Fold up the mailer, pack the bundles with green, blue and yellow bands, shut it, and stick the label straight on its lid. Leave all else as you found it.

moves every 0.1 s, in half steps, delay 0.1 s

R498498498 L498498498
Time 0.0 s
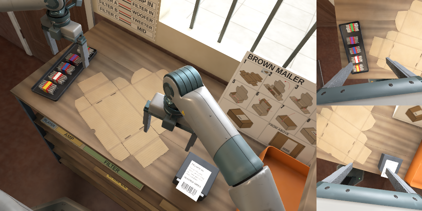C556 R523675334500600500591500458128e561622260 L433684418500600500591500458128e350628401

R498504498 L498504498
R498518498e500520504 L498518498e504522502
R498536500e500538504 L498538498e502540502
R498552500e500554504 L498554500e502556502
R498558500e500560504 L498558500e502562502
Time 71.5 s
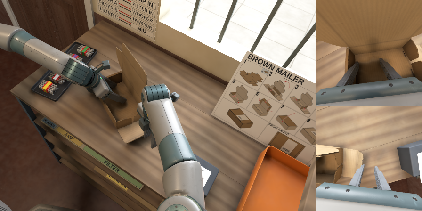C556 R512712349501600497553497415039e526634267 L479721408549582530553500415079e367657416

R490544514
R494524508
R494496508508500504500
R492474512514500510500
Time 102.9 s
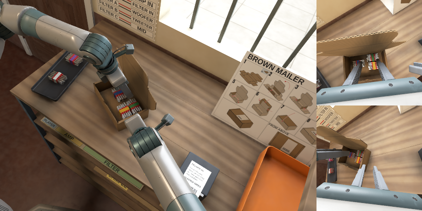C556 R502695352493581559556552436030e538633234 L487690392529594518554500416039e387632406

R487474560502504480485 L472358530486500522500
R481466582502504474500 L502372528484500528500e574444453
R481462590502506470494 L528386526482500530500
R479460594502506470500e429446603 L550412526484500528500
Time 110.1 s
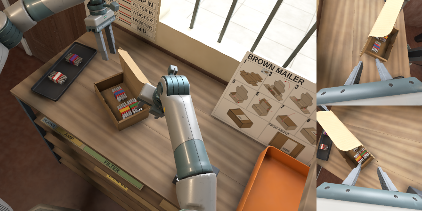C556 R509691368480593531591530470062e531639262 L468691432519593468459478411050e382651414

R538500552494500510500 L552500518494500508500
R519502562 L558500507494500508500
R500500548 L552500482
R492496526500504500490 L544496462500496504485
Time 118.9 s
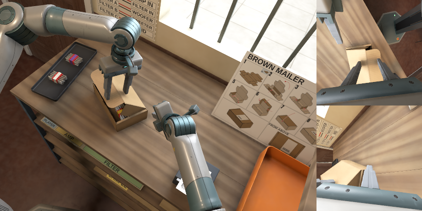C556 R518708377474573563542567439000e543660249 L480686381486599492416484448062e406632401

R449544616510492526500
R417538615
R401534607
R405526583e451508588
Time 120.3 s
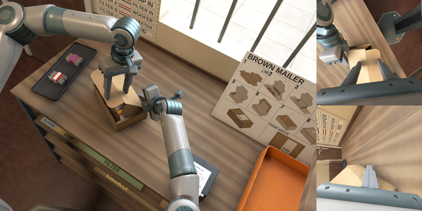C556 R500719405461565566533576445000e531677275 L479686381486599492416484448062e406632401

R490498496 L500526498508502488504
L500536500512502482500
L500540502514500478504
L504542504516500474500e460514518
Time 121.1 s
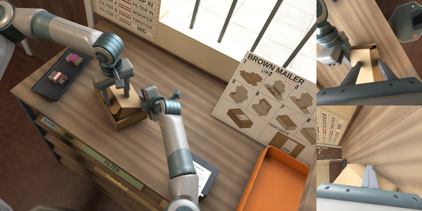C556 R499719404461565566533576445000e531677275 L481696382508600505415509448058e396635406

L494538492510500482497
L482538486
L472536480502502498530
L472536480
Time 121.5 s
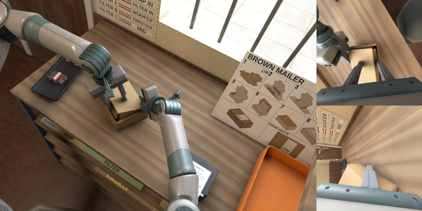C556 R499719405461565566533576445000e531677275 L479702381518598511417522449056e390637408

L478536484e494510506
L488536490e500514506
L492538492498500502500e504516506
L494530494
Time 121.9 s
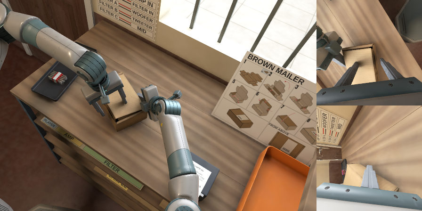C556 R499719404461565566533576445000e531677275 L477707380519598512416522450085e388639409

hold
L498508496
hold
hold
R526452490 L496460498498496502500
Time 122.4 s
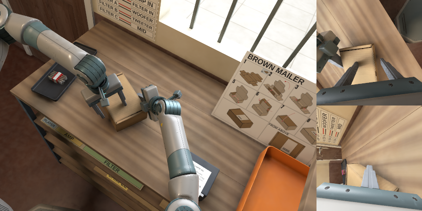C556 R499719404461565566533576445000e531677275 L476710379519598511416522450085e388641410

R552408478 L494422502496490502497
R562380451502504502500 L496410516492472498500
R551386420504508504510 L498428530486454496490e482478494
R529412384508516506508 L502458546482438494500e480492500
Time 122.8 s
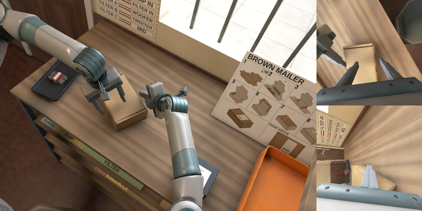C556 R504709402461564566533576444000e533672272 L476702380518598510419521445082e387638409

R511436356508522508509 L505476556478428492488e478502504
R498452334510524508500e564450317 L505486560476422492500e478508506
R490458324510524510505e550448310 L505488562476420490488
R486462318510526510500e536452306 L505488564478420490500
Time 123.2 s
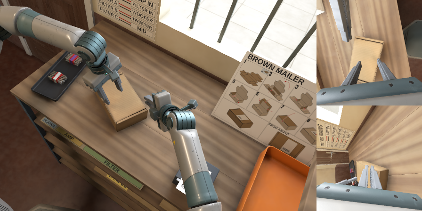C556 R508697383467561572525580445008e543664250 L476697388519598506444516419060e383637409

R488464318510526510504e522462308 L505488564478422490488
R496472320510526510500e510476310 L507488564478422490500
R510480326512526512503e500498308 L507490564478422490488
R530492330512528512500 L507490564478420490500
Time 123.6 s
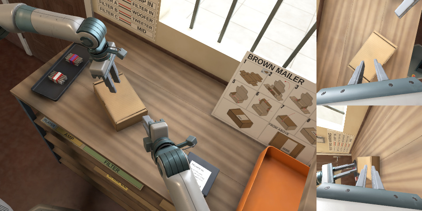C556 R507692356475555580513584447016e547656220 L477695398522598502483506402036e379638410

R550504336512530512504 L507490564476420492487
R568514339512534512500 L507488564476420492500
R585522343514534512504e452564304 L507490562478426492488
R593528347514536512500e436560311 L504492546484444492500
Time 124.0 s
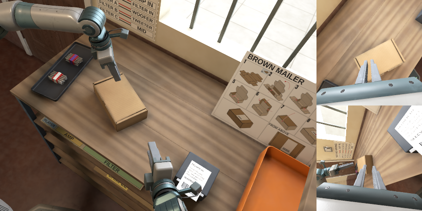C556 R514691330486548587500588452023e545661190 L479694408525597500526493404011e377640411

R599532347514536512503e420558315 Le498498500
R599532347514536512500
R595532353512534512500
R569524391508526508500 L498498500
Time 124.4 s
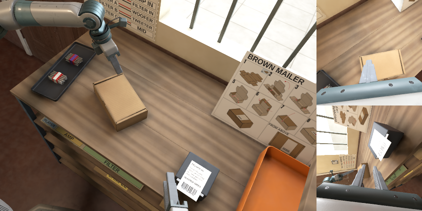C556 R529696307500540592485591460030e534671160 L479693414529596499548485413000e376640411

R539514436
hold
hold
hold
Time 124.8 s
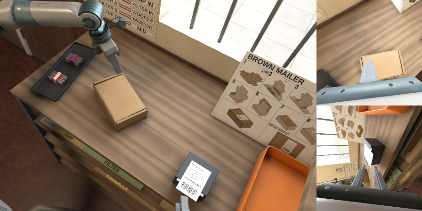C556 R537699293509537593478591466030e524675146 L479693414529596499548485414000e375640411

hold
hold
hold
R496498502 L496498500
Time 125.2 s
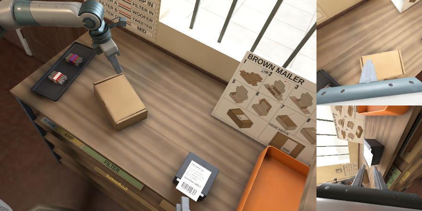C556 R538699293509537592478591466030e524675146 L479693414529596499548485413000e375640411

hold
L496498500
hold
hold
R506510510
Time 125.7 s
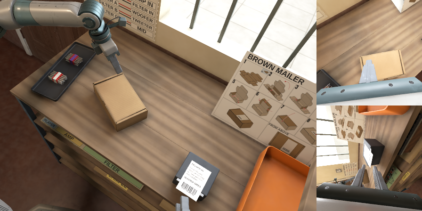C556 R537699293509537592478591466030e524675146 L479693414529596499548485413000e375640411

R512522522500498500500
R520528532
R522526538
R526516542
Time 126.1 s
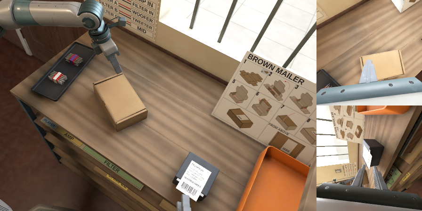C556 R539701296509537592478591465030e526675148 L479693414529596499548485413000e375640411

R524508544
R520498534
R510494520500500500470
R504490508
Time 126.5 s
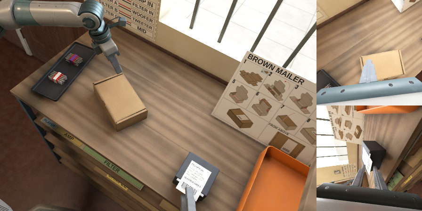C556 R543704302508537593478591465030e531676155 L479693414529596499548485413000e375640411

R500490502
R498500498
R498496498
R496472496e500486502
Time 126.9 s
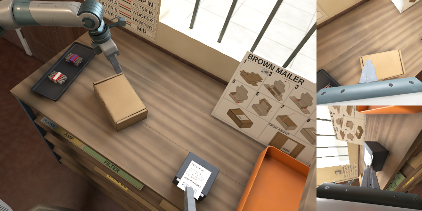C556 R544702303508536593479592466000e531675156 L479693414529596499548485413000e375640411

R492444496e500474502
R478418502500502500500e502466506
R462412514500504500500e510468518
R442436543500508498500e531486554
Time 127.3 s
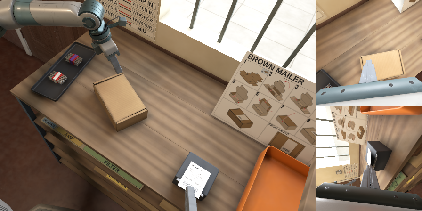C556 R543696303509537593478591466000e531672156 L479693414529596499548485413000e375640411

R429462573500512498500e553502592
R417484599502516498500e569510635
R409492617504518498500e578516669
R403494625506520498500e574516703
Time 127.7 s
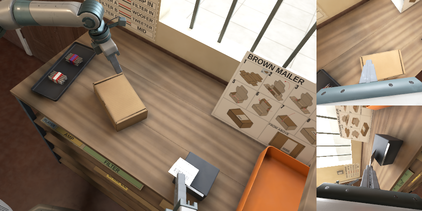C556 R534689312513538592477591466000e537671167 L479693414529596499548485413000e375640411

R399494629506522498500e564514731
R397494631506522498500e544508754
R397496631506522498500e522502762
R397496629506522498500e495498768
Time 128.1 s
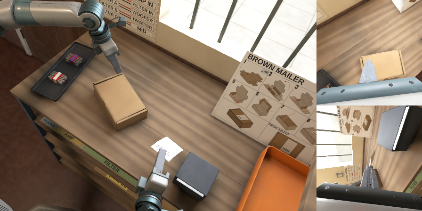C556 R519689332524536590475592470000e548672199 L479693414529596499548485413000e375640411

R397496629504522498500e472494762
R395498627504522498500e448476753
R395500627504522498500e428472739 L498498498
R395500627504520496500
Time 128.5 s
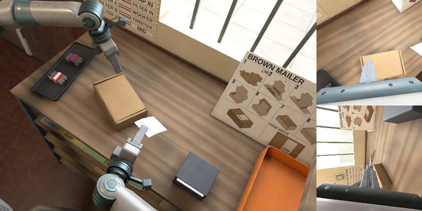C556 R504688352534534588472593475000e547671240 L479693414529596499548485413000e375640411

R395500627502520496500
R395500627502520496500e382480691
R395500625502520498500e366438671
R415500601502516498500e381424627
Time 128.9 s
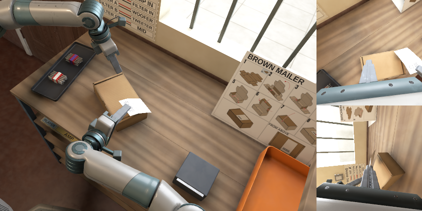C556 R489689373544532584471593479000e532667274 L479693415529596499548485413000e375640411

R445496563502512498500e419438577
Re460470534
hold
hold
